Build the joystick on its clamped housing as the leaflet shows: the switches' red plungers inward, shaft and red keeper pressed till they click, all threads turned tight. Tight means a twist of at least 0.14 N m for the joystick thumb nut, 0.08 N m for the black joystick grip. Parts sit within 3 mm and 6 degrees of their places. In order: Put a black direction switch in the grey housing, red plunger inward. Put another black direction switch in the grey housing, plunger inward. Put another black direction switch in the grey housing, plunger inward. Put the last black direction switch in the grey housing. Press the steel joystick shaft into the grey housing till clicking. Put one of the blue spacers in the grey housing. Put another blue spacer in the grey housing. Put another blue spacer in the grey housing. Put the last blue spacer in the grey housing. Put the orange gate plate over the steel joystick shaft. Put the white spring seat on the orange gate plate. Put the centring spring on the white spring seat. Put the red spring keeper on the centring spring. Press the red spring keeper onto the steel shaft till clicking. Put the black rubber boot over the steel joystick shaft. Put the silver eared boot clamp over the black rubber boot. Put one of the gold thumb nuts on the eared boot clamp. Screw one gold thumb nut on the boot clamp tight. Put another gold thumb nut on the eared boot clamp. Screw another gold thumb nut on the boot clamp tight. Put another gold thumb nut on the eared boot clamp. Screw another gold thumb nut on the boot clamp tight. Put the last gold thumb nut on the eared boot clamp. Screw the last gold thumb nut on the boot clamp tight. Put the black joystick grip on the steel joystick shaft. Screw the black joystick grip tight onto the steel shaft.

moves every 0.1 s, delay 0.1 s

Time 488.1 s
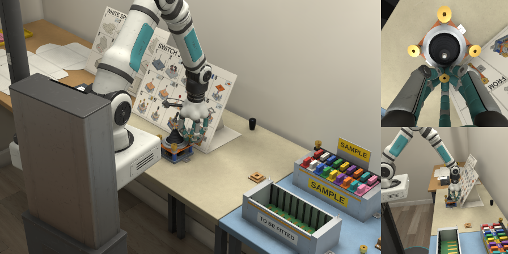C531 R500787715490599501592509539015t500484647i516494646m510512646r492514647l485497647e476639668

R499499499494551501500
R499499499495551500500
R499499499495551500500
R500499499495551501500
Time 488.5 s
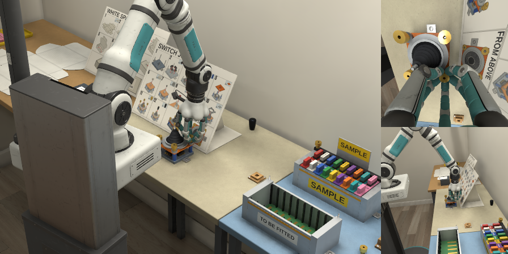C531 R500788715490600500592509463015t500484647i515494646m510512646r492514647l484497647e476640668

R500499499495551501500
R499499499495551500500t500513493i488508493m490492494r508485491l516501491
R499499499495550500500
R499499499495550501500
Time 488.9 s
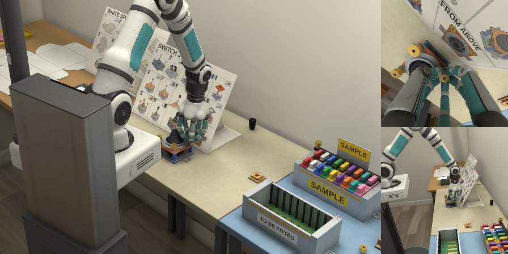C531 R500788715490600501540504409015t500484647i515495646m508513646r491514648l484496647e476639668

R499499498495551501500
R499499498495551501500i488505493m493490494r510485490l516503490
R499499499495545501500
R499499499496537501500
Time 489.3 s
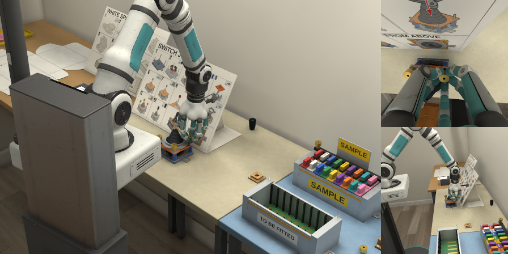C531 R500788715490599500468497405015t500485647i515495646m508513646r491514648l484496647e476640668

R499499499498524500500
Ri489506494l516504491
hold
R499499499500500501500
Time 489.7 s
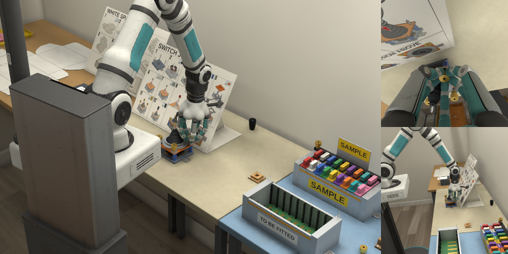C531 R500788715490600501449496414015t500485647i515495646m509513646r491514648l484496647e476639668

hold
Ri489505494r510486490l515504491
R499499499500498500500t500506497i495502497m496495497r505493496l507502496
R500498499501495500500t500499500i500500501m500500501r500499500l500499500
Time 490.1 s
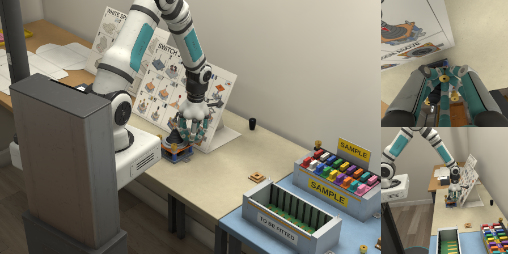C531 R500788715490600500449495414016t500485647i515495646m509513647r491514648l484496647e476640669

R500496499502485501500i501500500m500501500r499500500
R500495499503473501500t500499500m501500500l499500500
R501496499504463500500i501500499m501500499r500501499
R501497499505455500500t500499499m501501499r499502499l498500499
